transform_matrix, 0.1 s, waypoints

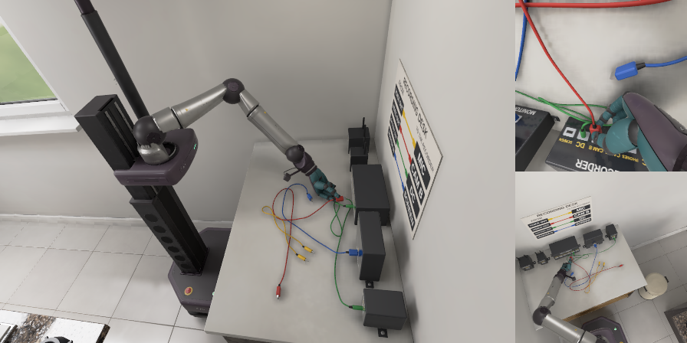R 727 -17 45, 81 -58 -5, -1 7 -100, 1, tips 15 36 124, 16 58 125, 7 45 62, -10 43 56, -22 42 51. Base. Camera 694 -759 911, -24 70 -68, 97 16 -18
matrix: -0.586 -0.005 0.811 0.727 -0.809 0.072 -0.584 -0.017 -0.055 -0.997 -0.046 0.045; gripper: 0.001; thumb: 0.015 0.036 0.124; index: 0.016 0.058 0.125; middle: 0.007 0.045 0.062; ring: -0.010 0.043 0.056; little: -0.022 0.042 0.051
base: 0.000 0.000 0.000

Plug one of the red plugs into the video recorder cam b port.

matrix: -0.594 -0.012 0.804 0.727 -0.803 0.077 -0.592 -0.019 -0.055 -0.997 -0.055 0.044; gripper: 0.000; thumb: 0.017 0.047 0.121; index: 0.018 0.047 0.122; little: -0.022 0.042 0.050
